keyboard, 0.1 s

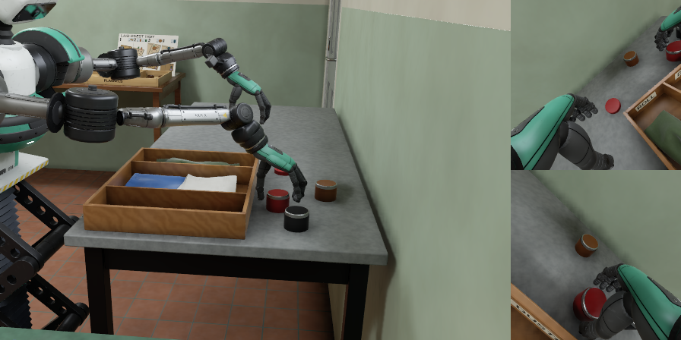R 70 449 1166, 1 100 0, 100 -1 8, 68, tips 15 5 125, 21 88 125, 4 88 125, -12 90 122, -27 91 108. L -13 334 1487, 0 100 -1, -98 1 20, 76, tips 15 -1 124, 21 -92 126, 4 -92 125, -13 -92 121, -27 -93 108. Base. Camera 1325, 1 32 95, 100 -3 0

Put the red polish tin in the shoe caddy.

-
